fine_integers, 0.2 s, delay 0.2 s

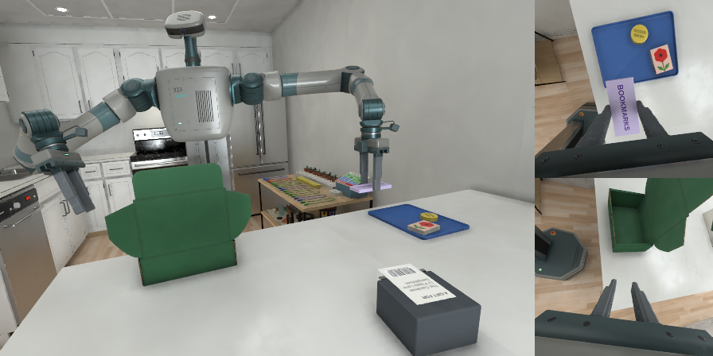R 550 -251 1109, 19 38 -91, 98 0 20, 35. L 385 628 1066, 0 1 -100, 98 22 0, 57. Base. Camera 1303 223 1325, -97 5 -22, 6 100 -6
55022,-25086,110875,-20396,-21300,-6188,3458,38509,62829,106619,-19582,-24510,-82,5692,0,0,0

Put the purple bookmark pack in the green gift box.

55011,-25084,110886,-20391,-21299,-6199,3458,42092,47156,106700,-19488,-24660,74,4707,15,13,1
